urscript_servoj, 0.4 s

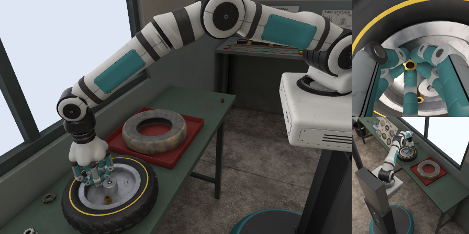R joints -26 64 58 0 59 -139, 685 312 93, -1 0 -100, -97 25 1, 13, tips 0 -14 146, 13 -5 146, 9 12 146, -9 12 146, -14 -4 146. Torso joints 755. Base. Camera 289 758 611, 26 -82 -51, -96 -26 -6
servoj([-0.4614, 1.1089, 1.0131, 0.0023, 1.0233, -2.4242])
rq_move(234)
set_thumb([0.000, -0.014, 0.146])
set_index([0.013, -0.005, 0.146])
set_middle([0.009, 0.012, 0.146])
set_ring([-0.009, 0.012, 0.146])
set_little([-0.014, -0.004, 0.146])
set_torso([0.755])
set_base([0.000, 0.000, 0.0000])

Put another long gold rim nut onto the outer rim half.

servoj([-0.4620, 1.1002, 1.0171, 0.0019, 1.0278, -2.4008])
rq_move(254)
set_thumb([0.000, -0.006, 0.141])
set_index([0.002, -0.001, 0.139])
set_middle([-0.003, 0.001, 0.137])
set_ring([0.000, 0.000, 0.138])
set_little([-0.001, 0.001, 0.137])
set_base([0.000, 0.000, 0.0001])
